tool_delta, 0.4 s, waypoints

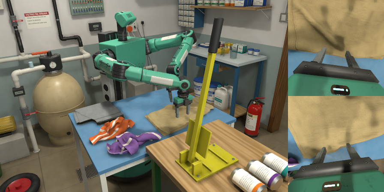R 205 700 1264, -1 100 0, 88 0 47, 69. L 190 691 1468, 9 98 -16, -89 1 -45, 67. Base. Camera 1586, -2 41 91, 100 5 0

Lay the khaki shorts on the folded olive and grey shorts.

R501523508499500505500 L490541514499504503503 B500500500
